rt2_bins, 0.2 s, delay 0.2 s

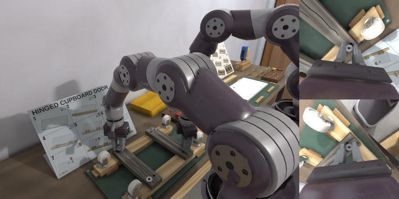R 372 -95 70, 1 0 -100, -82 58 -1, 22. L 571 111 69, 0 0 -100, 82 57 0, 22. Base. Camera 7 446 636, 65 -60 -47, -69 -72 -3

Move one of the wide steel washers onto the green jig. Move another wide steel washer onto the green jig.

0 128 152 122 128 128 128 255 128 104 121 128 128 128 255 128 128 128
